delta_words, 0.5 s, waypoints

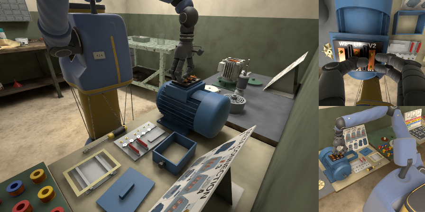R 117 275 724, 0 100 0, -68 0 -73, 14, tips 0 -19 159, 15 17 160, -15 17 160. Camera 534, 1 51 86, 100 -2 0

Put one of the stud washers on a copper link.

R left 30 up 26 near 18 ccw 2 open 3t500499500i500502500m500502500
